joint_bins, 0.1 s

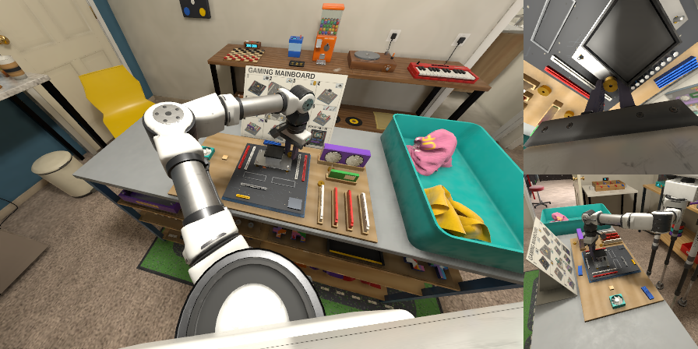R joints -29 104 96 98 77 83 -13, 730 -178 886, 0 0 -100, 81 58 0, 23. Torso joints 584. Base. Camera 246 -9 1370, 63 -7 -77, -11 -99 0

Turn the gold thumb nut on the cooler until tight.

128 127 127 128 129 129 146 42 128 128 128 128
